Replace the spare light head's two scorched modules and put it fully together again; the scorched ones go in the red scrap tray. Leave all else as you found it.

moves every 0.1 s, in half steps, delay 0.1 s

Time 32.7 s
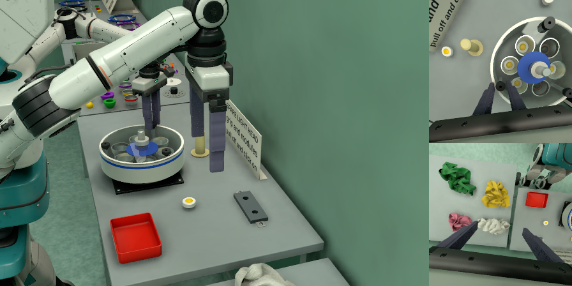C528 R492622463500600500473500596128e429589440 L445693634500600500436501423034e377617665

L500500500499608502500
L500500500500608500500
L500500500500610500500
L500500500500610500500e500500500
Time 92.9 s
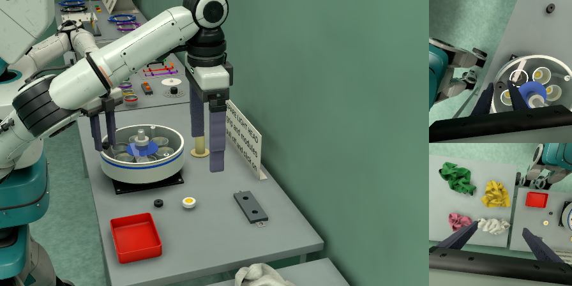C528 R492622463500600500473500596128e429589440 L413693598500600501564500577039e380627666

L500500500
L500502500
hold
hold
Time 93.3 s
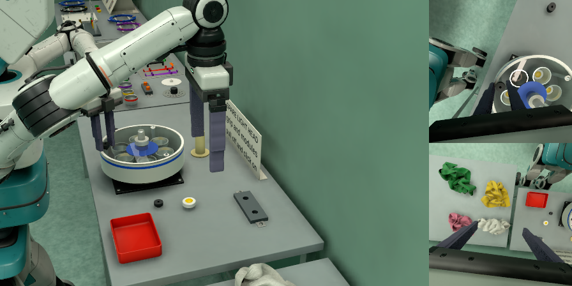C528 R492622463500600500473500596128e429589440 L413693598500600500564500577025e380627666

L500500500
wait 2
L500500500500472500490
L500500500500442500500
L500500500502418501500e504492498
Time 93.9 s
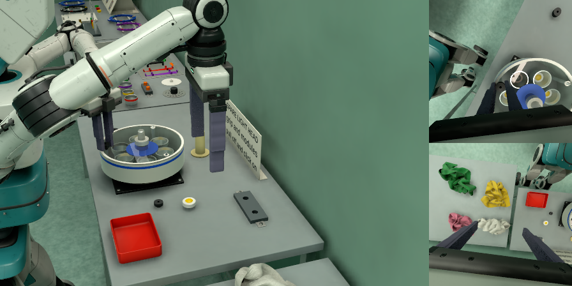C528 R492622463500600500473500596128e429589440 L413693598500600500546500589025e380627666

L500500500502400501500
L500500500500392500500e500488497
L500500500500392500500
L500500500500392500500
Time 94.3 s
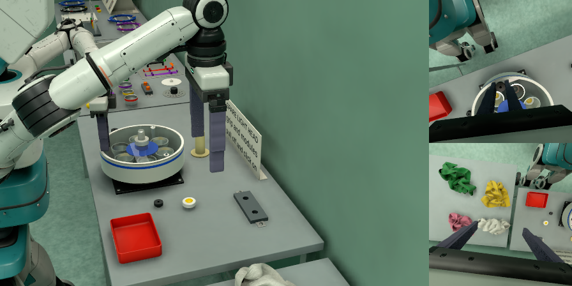C528 R492622463500600500473500596128e429589440 L413693598500600500470500595025e380625666

L500500500500392500500
L500500500500392500500e498488499
L499500502500392500500
L499500502500392500500
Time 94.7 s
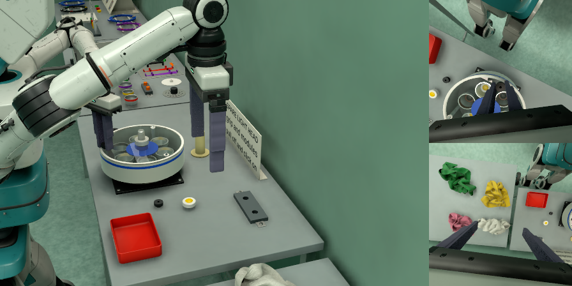C528 R492622463500600500473500596128e429589440 L413693598500600500410500543025e380623666

L499500502500390500500
L499500502500390500500e498490499
L499500502500392500500
L499500502500392500500
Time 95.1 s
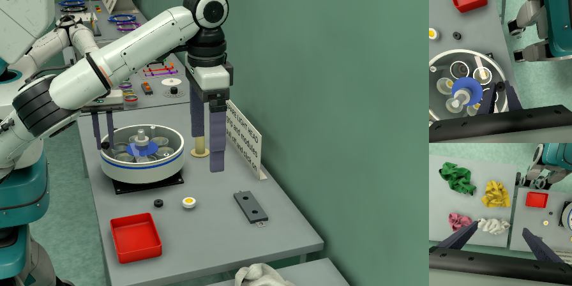C528 R492622463500600500473500596128e429589440 L413693598500600500407500462025e380622665

L499500502500392500500e496488499
L499500502500392500500
L499500502500392500500
L499500502500392500500
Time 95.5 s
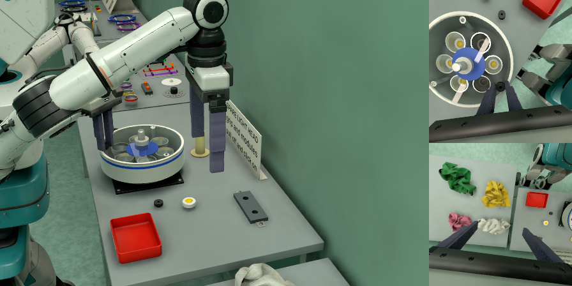C528 R492622463500600500473500596128e429589441 L413693598500600500465500406025e379620665

L497500500500392500500e497490500
L497500500500390500500
L497500500500390500500
L497500500498392499500e493488499
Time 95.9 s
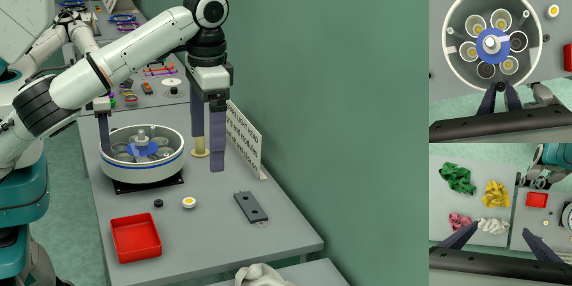C528 R492622463500600500473500596128e429589440 L413693598500600500546500411025e379618665

L498500499498392499500
L498500499500392500500
L498500499500396500500
L498500499500410500500
